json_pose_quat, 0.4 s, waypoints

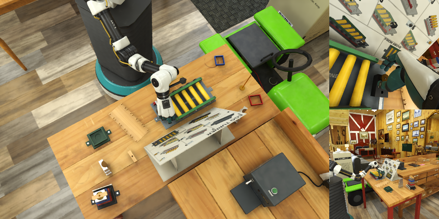R 621 -433 54, -1 0 -100, 75 -66 -1, 34, tips 11 19 125, 24 68 126, 6 68 125, -10 40 66, -21 39 59. Base. Camera 817 -847 1315, -17 32 -93, 84 54 3
{"arm": {"position": [0.621, -0.433, 0.054], "rotation": [0.003, -0.912, -0.410, 0.002], "gripper": 0.034, "thumb": [0.011, 0.019, 0.125], "index": [0.024, 0.068, 0.126], "middle": [0.006, 0.068, 0.125], "ring": [-0.010, 0.040, 0.066], "little": [-0.021, 0.039, 0.059]}, "base": [0.000, 0.000, 0.000]}

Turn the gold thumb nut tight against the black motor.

{"arm": {"position": [0.589, -0.451, 0.053], "rotation": [-0.001, -0.889, -0.459, 0.001], "gripper": 0.028, "thumb": [0.015, 0.026, 0.125], "index": [0.024, 0.068, 0.125], "middle": [0.006, 0.069, 0.125]}, "base": [0.000, 0.000, 0.001]}
